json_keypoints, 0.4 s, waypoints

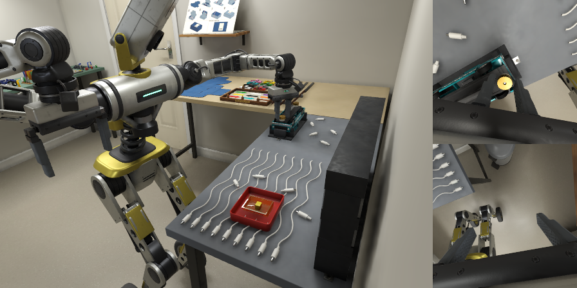R 296 -338 258, 0 0 -100, 0 -100 0, 110. L 347 439 94, 0 0 -100, -57 -82 0, 34. Base. Camera 825 -531 510, -59 68 -45, 78 63 -7
{"right": {"points": [296.4, -337.5, 378.3, 296.5, -272.6, 258.3, 296.4, -402.6, 258.4]}, "left": {"points": [347.4, 439.4, 214.4, 332.2, 417.2, 94.4, 362.5, 461.5, 94.4]}, "base": [0.0, 0.0, 0.000]}

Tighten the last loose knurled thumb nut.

{"right": {"points": [295.9, -338.3, 378.1, 295.9, -273.4, 258.1, 295.8, -403.4, 258.1]}, "left": {"points": [347.3, 439.2, 214.3, 339.6, 432.9, 94.3, 355.1, 445.5, 94.3]}, "base": [0.3, 0.2, -0.001]}
